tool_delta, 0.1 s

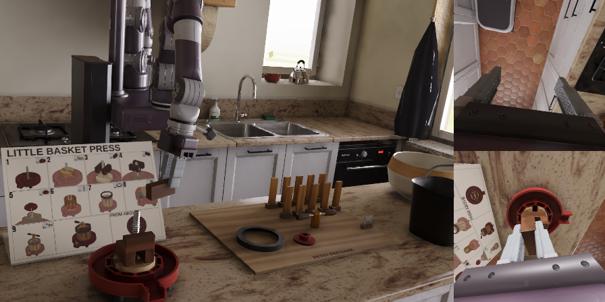R -106 379 1087, -13 99 -10, 69 1 -73, 23. L -357 271 2091, 0 100 0, -50 0 87, 94. Base. Camera 623, 2 26 97, 100 -10 0

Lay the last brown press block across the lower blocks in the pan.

R459489522502496517477 L500500500500500500500 B500500500
